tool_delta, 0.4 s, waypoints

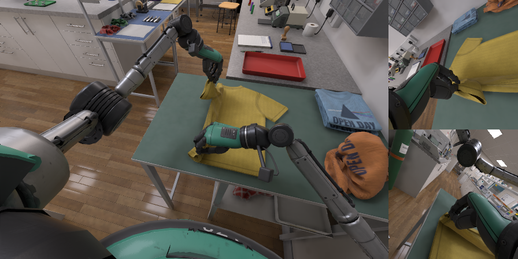R 22 427 242, -40 91 10, -88 -41 25, 0, tips 15 51 119, 21 56 125, 4 56 125, -12 51 121, -28 53 109. L 66 374 544, 5 100 1, -97 5 -23, 0, tips 18 -47 122, 28 -55 126, 4 -53 124, -12 -49 122, -28 -51 109. Base. Head 15 50. Camera 1383, -1 79 61, 100 1 0

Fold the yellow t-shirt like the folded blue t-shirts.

R500520505499499500500t504515492i500486494m500494497r500500500l500500500 L474550509500500500500t501478488i492517492m500505497r500500500l500500500 B500500500
